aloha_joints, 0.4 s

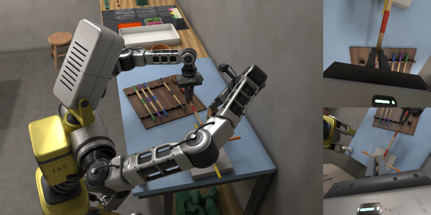R joints 120 27 -105 55 145 -101 -82, 496 -130 318, -24 48 -84, 89 45 1, 8. L joints 92 24 -82 62 98 -94 -63, 554 120 136, -5 -20 -98, -98 22 1, 10. Torso joints 296. Base. Camera -23 -724 1005, 34 66 -68, 89 -45 0
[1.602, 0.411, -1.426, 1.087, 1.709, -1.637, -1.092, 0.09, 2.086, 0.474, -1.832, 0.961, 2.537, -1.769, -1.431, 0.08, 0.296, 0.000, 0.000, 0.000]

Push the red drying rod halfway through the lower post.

[1.598, 0.381, -1.420, 1.071, 1.710, -1.636, -1.087, 0.00, 2.076, 0.475, -1.839, 0.972, 2.528, -1.760, -1.434, 0.00, 0.295, 0.000, 0.000, 0.000]
